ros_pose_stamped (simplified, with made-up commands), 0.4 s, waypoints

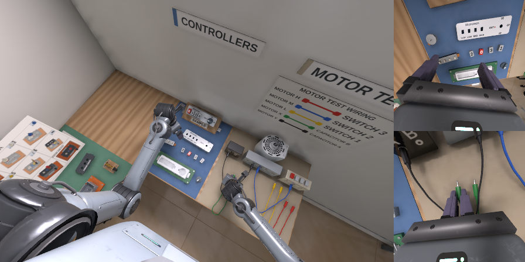R 364 -121 36, 41 -5 -91, -13 -99 0, 11. L 420 273 180, 3 -6 -100, -37 -93 5, 94. Base. Camera 209 26 960, 32 17 -93, 47 -88 0
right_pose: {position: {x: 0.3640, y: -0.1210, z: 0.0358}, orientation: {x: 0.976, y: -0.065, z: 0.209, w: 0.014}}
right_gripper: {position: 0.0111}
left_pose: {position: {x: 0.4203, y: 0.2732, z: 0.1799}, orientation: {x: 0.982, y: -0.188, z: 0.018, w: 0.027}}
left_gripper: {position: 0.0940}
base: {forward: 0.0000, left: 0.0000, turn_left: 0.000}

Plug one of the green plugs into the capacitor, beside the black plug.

right_pose: {position: {x: 0.4229, y: -0.0881, z: 0.0534}, orientation: {x: 0.977, y: -0.022, z: 0.211, w: 0.005}}
right_gripper: {position: 0.0005}
left_pose: {position: {x: 0.4204, y: 0.2733, z: 0.1800}, orientation: {x: 0.982, y: -0.188, z: 0.018, w: 0.026}}
base: {forward: -0.0001, left: 0.0000, turn_left: 0.000}
